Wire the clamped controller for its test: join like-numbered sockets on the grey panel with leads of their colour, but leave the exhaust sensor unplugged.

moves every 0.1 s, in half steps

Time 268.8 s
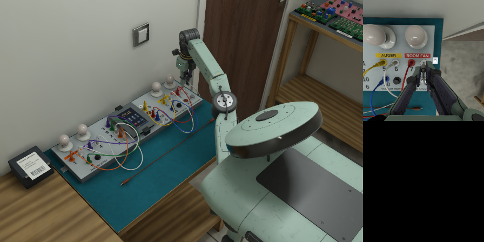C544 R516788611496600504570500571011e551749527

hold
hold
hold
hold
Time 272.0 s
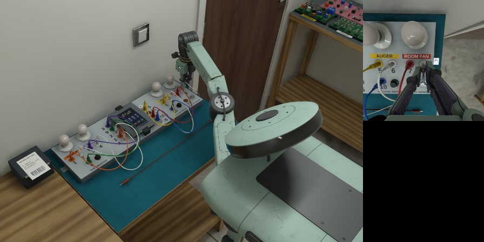C544 R516792611498600502570500571011e550751528

R500510500
R500510500
R500514500
R500520500
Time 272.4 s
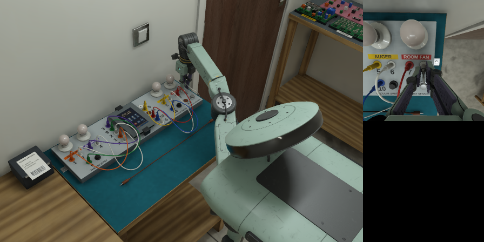C544 R516794611498600503570500571011e551752528

R500528500
R500534500
R500534500
R500524500
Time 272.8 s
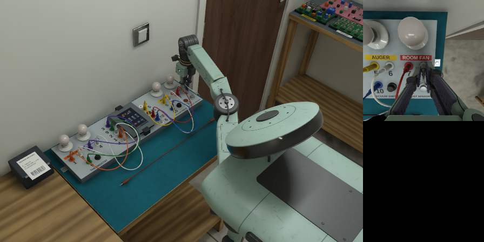C544 R516796611497600503570500571011e554753528

R500512500
R500502500
R500498500
R500496500
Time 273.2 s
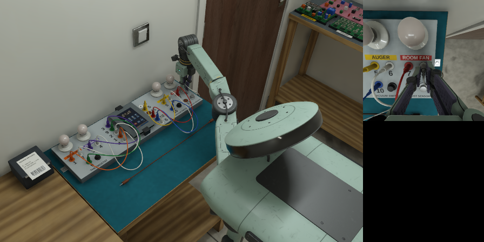C544 R516796611498600502570500571011e552753528

hold
hold
hold
hold
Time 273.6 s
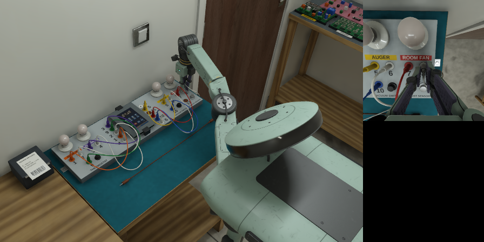C544 R516796611498600502570500571011e552753528

R500492500
R500486500
R501480498
R501476498
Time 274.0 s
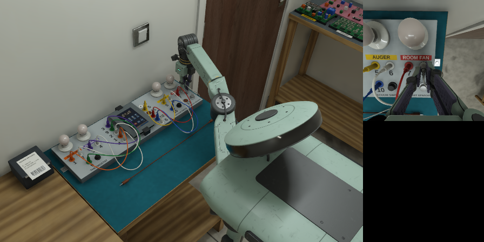C544 R516795611498600502570500571011e551753528

R501472498
R501474498
R500486500
R499494502
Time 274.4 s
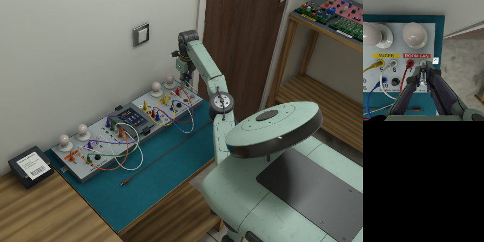C544 R516790611498600502570500571011e549751528

R500494500
R501494498
hold
hold
hold
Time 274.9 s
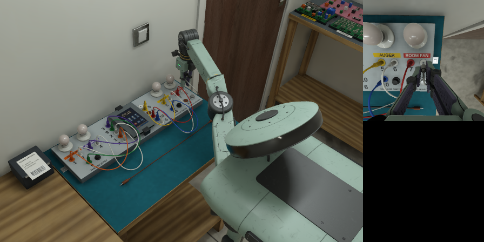C544 R516789611498600502570500571011e548750527

R500496500
R500490500
R501482503501500503500
R503474503505502504500
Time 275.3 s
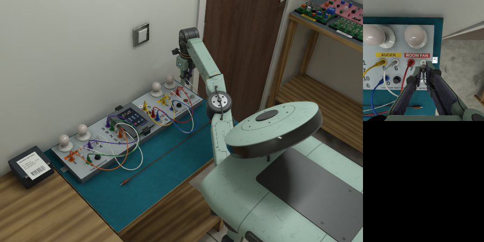C544 R516787611497600503570500571011e547749527

R505466504508502508500
R508460506509500510500
R512452507511500511500
R516444509514500514500
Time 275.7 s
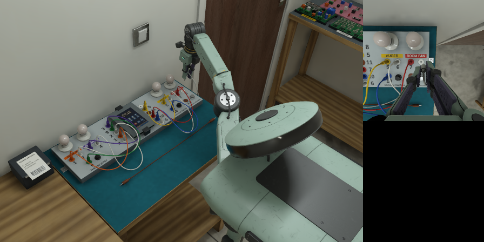C544 R518777613490599511570500571011e553745526

R522436509515500517500
R529430508516500518500
R535426504518500518500
R543422501519500521500
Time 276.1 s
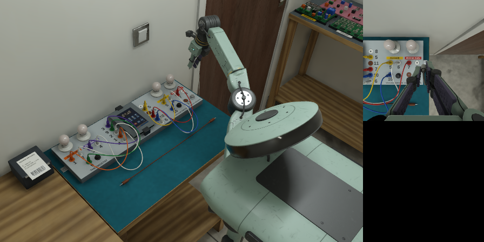C544 R524764614479595522570500571011e566740522

R553416492520500524500
R561418484520500524500
R570412477523500523500e602500458
R575412471522498524500e596510456
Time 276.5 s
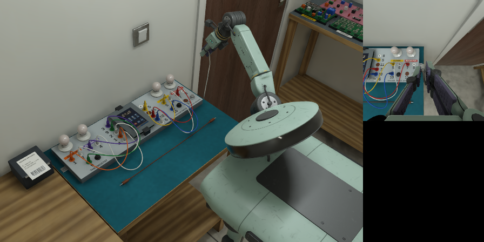C544 R536746611463586537571500571011e587737514

R583410463524500525500
R586412455524500525500
R583414450522498524500
R583414446522498524500
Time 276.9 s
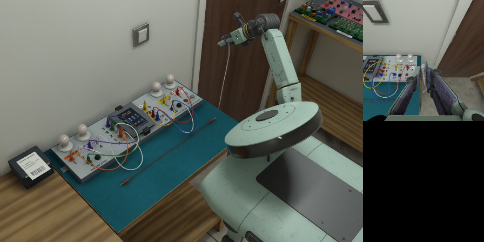C544 R557724600447567552570500571011e607738501

R579418444522500524500
R575422445521500522500
R565426447519498521500
R557430450518498520500
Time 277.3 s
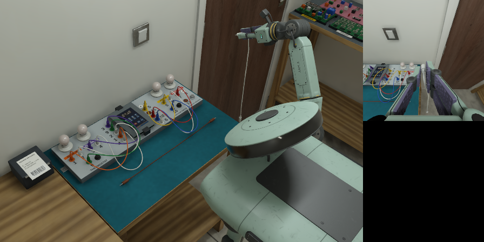C544 R572707588438548561570500571011e620742489

R548438457516500518500
R541444463516500518500
R532450470515500515500
R524458478512500512500
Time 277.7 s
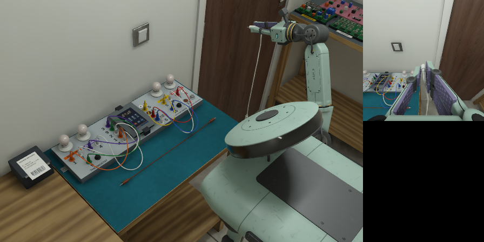C544 R581695580433533566570500571011e625745483

R515466485509500510500
R511472489507500509500
R506480496506500507500
R503488499
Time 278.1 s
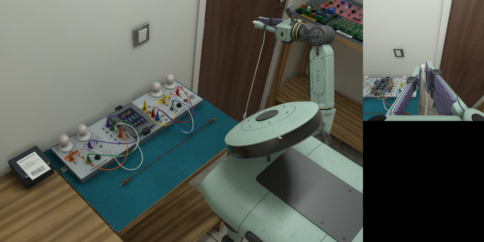C544 R583690578431526568570500571011e626746482

hold
hold
hold
hold
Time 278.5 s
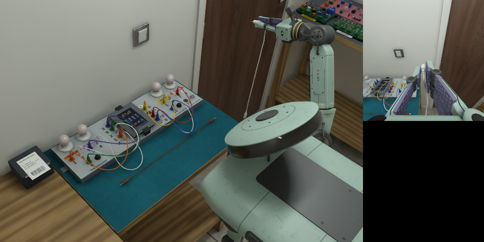C544 R583689578431526568570500571011e626746482

hold
hold
hold
hold
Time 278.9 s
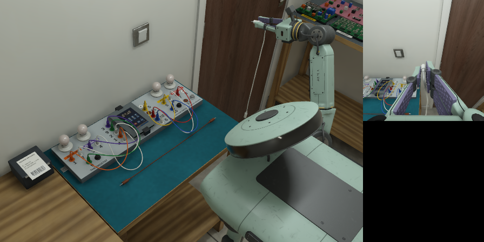C544 R583689578431526568570500571011e626746482

hold
hold
hold
hold
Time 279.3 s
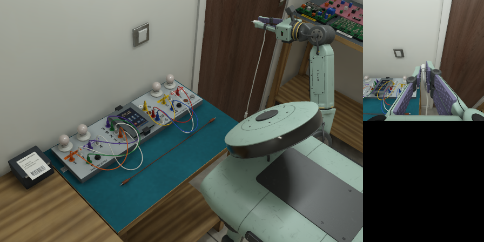C544 R583689578431526568570500571011e626746482

R500494500
R499488497
R492480492500498500500
R488474488500496500500
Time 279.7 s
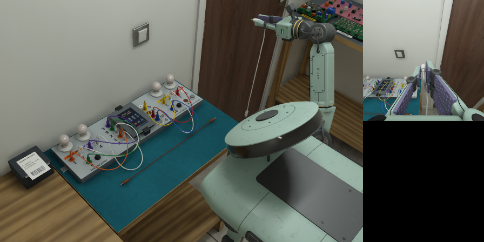C544 R582687577431526567570500571011e625744483

R481472483500494500500
R471476475502492501500
R459484463502490501500
R450494453500486500500
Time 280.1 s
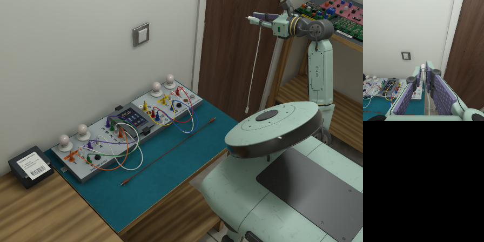C544 R574682571427526563565500576011e624742483

R439498442500482500500
R430500434500480500500
R419500423500476500500
R415500419498474499500
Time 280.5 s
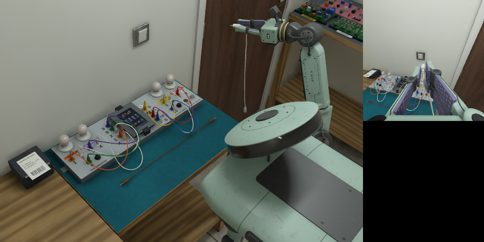C544 R559682556418526551553500585011e625744482

R406500413498472499500
R401500411500472500500
R401500409500472500500
R403500410500472500500
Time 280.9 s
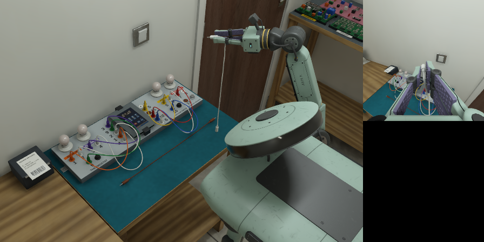C544 R538682537410526534535500594011e624745485

R408498414499472502500
R414498421499474502500e483492521
R424500432500478500500
R432500439500480500500
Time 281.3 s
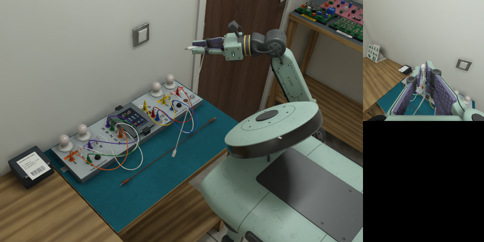C544 R520682520405526518518500598011e621744489

R445500449500484500500
R456500460500488500500
R470498472499490502500
R481500483
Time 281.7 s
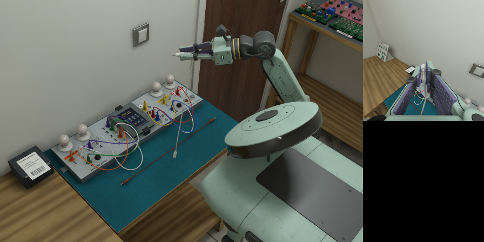C544 R511682513404526509510500600011e617742492

R495504496
R508508508500502500500
R521516522500506500500
R530526532500508500500
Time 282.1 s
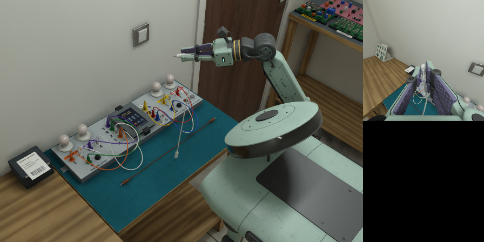C544 R514685515404525512512500599011e618744492

R540534540501512498500
R546542545501514498500
R549548549499514497500
R552554556498516495500
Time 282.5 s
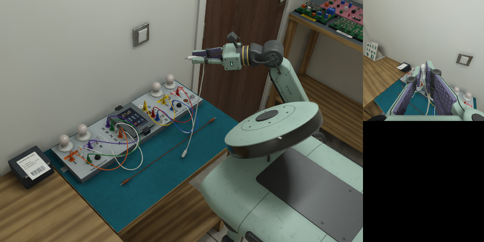C544 R524694525406527521522500598011e624752489

R553554559498516490500
R555556562498518484500e520512474
R556558564495518481500e515498474
R553558565492518477500
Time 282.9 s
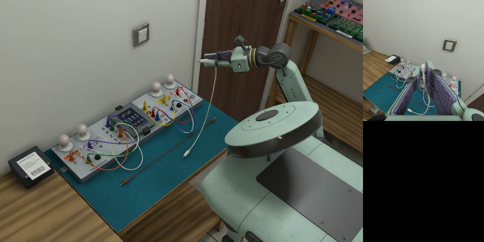C544 R536707539413538531534500594011e628756484

R548556561490516476500
R543550557490516476500
R539546553490514476500
R534542549490512476500
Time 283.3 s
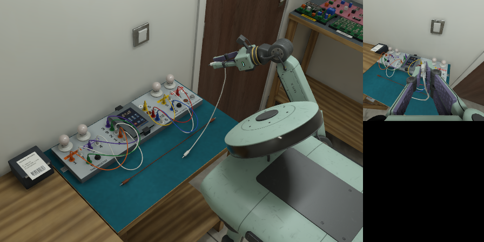C544 R545717551424555536544500590011e628753482

R527534539491512481500
R522526531494510484500
R515518521496506490500
R508512512496504494500
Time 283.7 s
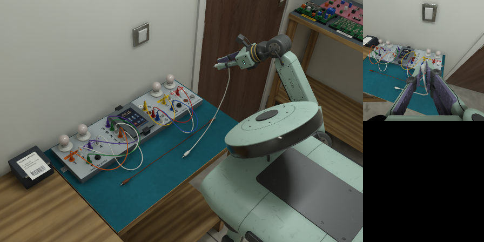C544 R549723557433563538549500587011e627749483

R504504506
R501500503
hold
hold
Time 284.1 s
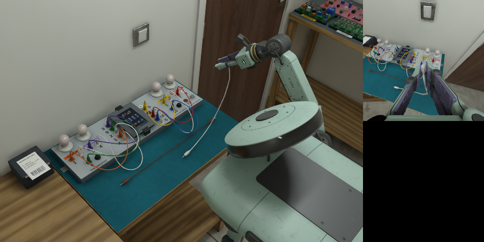C544 R549723558433564538550500587011e626748483

hold
R491522527494504489500
R480546554488508478500
R473560571483510473500
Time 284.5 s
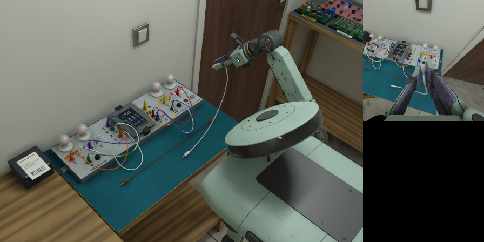C544 R547728563439571536552501586011e623745486

R472566577482514471500
R471566579482514471500e433470561
R466570581480514470500e418482577
R463572580480514470500e409500583
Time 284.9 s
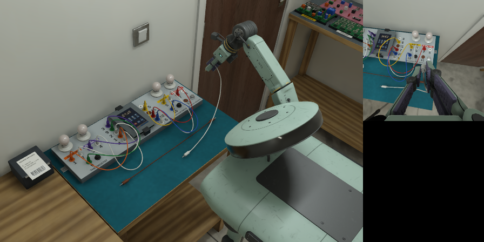C544 R541742580459587529560501580011e608739500

R460570575482512471500e404510579
R452574573481510473500
R447576569482510475500
R443576565483510478500
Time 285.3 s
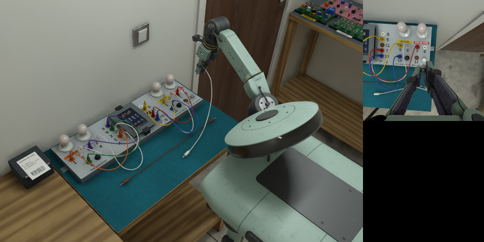C544 R530760598481597515566501575011e585740516

R443576559482508480500
R447572549486506481500
R451568545489504485500
R459566535490504487500
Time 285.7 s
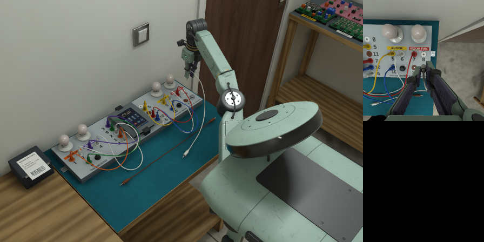C544 R519775608494600505569501572011e557744525

R470572526493502491500
R482566516497502492500
R494548508
R497528503500500500500
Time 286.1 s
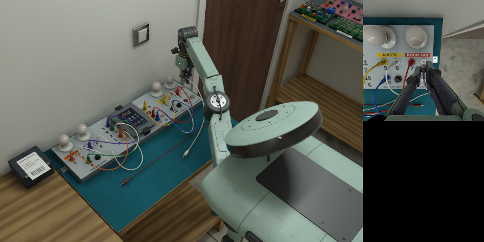C544 R516787611499600502570499571011e544750527

R500512500
R498504499
hold
hold
R500508500
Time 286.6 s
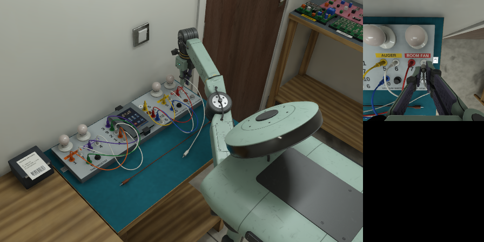C544 R516788611498600502570500571011e546751527

R500518500
R501520503
R501516503
R500512500
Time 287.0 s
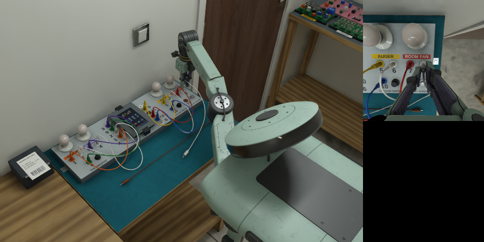C544 R516791611498600502570500571011e548753528

R501512498
R500510500
R500510500
R498514499
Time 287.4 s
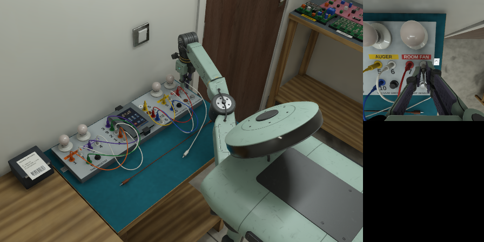C544 R516793611498600502570500571011e550754528

R498520499
R497528501
R499532502
R499532502
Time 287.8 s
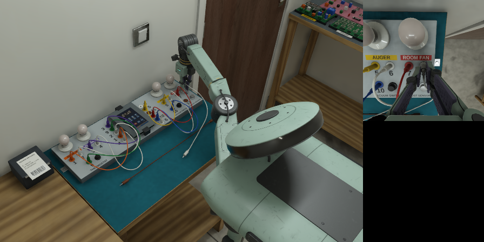C544 R516795611498600503570499571011e553755529

R497522501
R497510501
R497500501
R497496501
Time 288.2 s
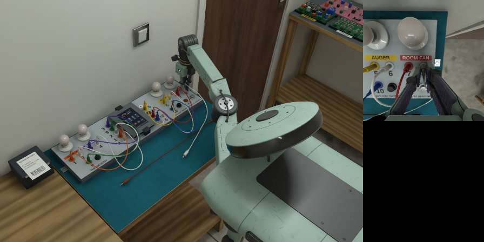C544 R516796611498600502570500571011e552755529

R498494499
hold
hold
hold
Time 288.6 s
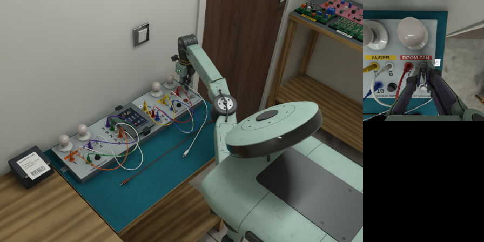C544 R516796611498600502570500571011e552755529

hold
hold
hold
hold
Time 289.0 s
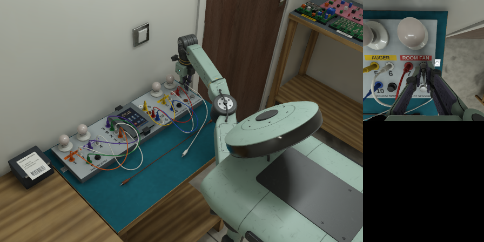C544 R516796611498600502570500571011e552755529

R498494499500500500510
R498494499500500500507
hold
hold
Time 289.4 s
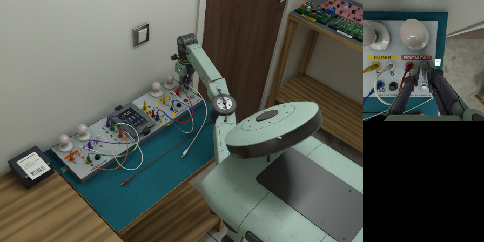C544 R515795611498600502570500571018e551754529

hold
R502490501
R500470500
R503448497
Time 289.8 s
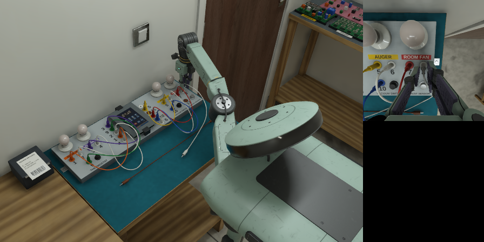C544 R516792611498600502570500571018e549753528

R508430490
R514426476500492500500
R519432454500480500500
R521454435500468500500
